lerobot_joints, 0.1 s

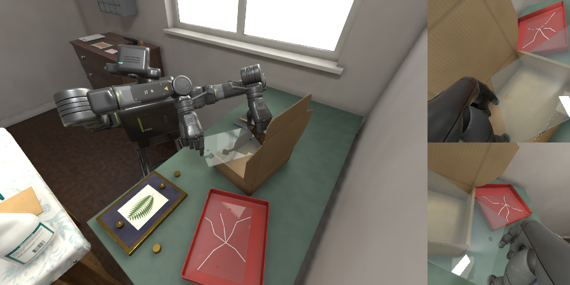R joints 145 0 -89 100 90 -91 107, 434 120 99, 3 7 -100, 100 -9 2, 31, tips 10 16 124, 13 80 125, 6 44 72, -10 41 65, -21 39 58. L joints 135 83 -80 121 92 -88 39, 448 344 99, 2 -8 -100, -100 3 -2, 33, tips 9 -14 124, 13 -81 126, 6 -43 72, -10 -41 64, -21 -40 58. Torso joints 107. Base. Camera 934 -32 605, -67 28 -68, 40 92 -1
{"right_j1.pos": 145.4, "right_j2.pos": -0.1, "right_j3.pos": -89.1, "right_j4.pos": 100.0, "right_j5.pos": 89.9, "right_j6.pos": -90.8, "right_j7.pos": 106.7, "right_grip.pos": 32, "right_thumb_x.pos": 9.9, "right_thumb_y.pos": 15.5, "right_thumb_z.pos": 123.9, "right_index_x.pos": 13.1, "right_index_y.pos": 79.8, "right_index_z.pos": 125.3, "right_middle_x.pos": 6.2, "right_middle_y.pos": 43.7, "right_middle_z.pos": 72.4, "right_ring_x.pos": -10.2, "right_ring_y.pos": 40.6, "right_ring_z.pos": 64.9, "right_little_x.pos": -21.0, "right_little_y.pos": 39.3, "right_little_z.pos": 58.3, "left_j1.pos": 134.8, "left_j2.pos": 82.8, "left_j3.pos": -79.6, "left_j4.pos": 121.3, "left_j5.pos": 92.5, "left_j6.pos": -87.9, "left_j7.pos": 39.4, "left_grip.pos": 35, "left_thumb_x.pos": 9.5, "left_thumb_y.pos": -14.0, "left_thumb_z.pos": 123.5, "left_index_x.pos": 12.9, "left_index_y.pos": -81.3, "left_index_z.pos": 125.5, "left_middle_x.pos": 6.1, "left_middle_y.pos": -43.2, "left_middle_z.pos": 72.3, "left_ring_x.pos": -9.8, "left_ring_y.pos": -40.6, "left_ring_z.pos": 64.5, "left_little_x.pos": -21.0, "left_little_y.pos": -39.8, "left_little_z.pos": 58.0, "t1.pos": 106.8, "forward.pos": 0.0, "left.pos": 0.0, "turn_left.pos": 0.0}

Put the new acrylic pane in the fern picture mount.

{"right_j1.pos": 143.1, "right_j2.pos": 9.1, "right_j3.pos": -89.7, "right_j4.pos": 105.5, "right_j5.pos": 86.9, "right_j6.pos": -86.5, "right_j7.pos": 98.6, "right_grip.pos": 37, "right_thumb_x.pos": 15.0, "right_thumb_y.pos": 12.4, "right_thumb_z.pos": 124.2, "right_index_x.pos": 15.5, "right_index_y.pos": 80.9, "right_index_z.pos": 125.2, "right_middle_x.pos": 6.2, "right_middle_y.pos": 43.9, "right_middle_z.pos": 72.0, "right_ring_x.pos": -10.3, "right_ring_y.pos": 40.7, "right_ring_z.pos": 65.1, "right_little_x.pos": -20.5, "right_little_y.pos": 39.3, "right_little_z.pos": 58.2, "left_j1.pos": 134.7, "left_j2.pos": 76.3, "left_j3.pos": -79.3, "left_j4.pos": 126.3, "left_j5.pos": 89.2, "left_j6.pos": -90.0, "left_j7.pos": 54.6, "left_grip.pos": 37, "left_thumb_x.pos": 14.7, "left_thumb_y.pos": -12.1, "left_thumb_z.pos": 124.2, "left_index_x.pos": 15.0, "left_index_y.pos": -81.8, "left_index_z.pos": 125.8, "left_middle_x.pos": 6.1, "left_middle_y.pos": -43.3, "left_middle_z.pos": 72.1, "left_ring_x.pos": -9.8, "left_ring_y.pos": -40.6, "left_ring_z.pos": 64.7, "left_little_x.pos": -21.0, "left_little_y.pos": -39.6, "left_little_z.pos": 57.5, "t1.pos": 106.1, "forward.pos": 0.0, "left.pos": 0.0, "turn_left.pos": 0.0}
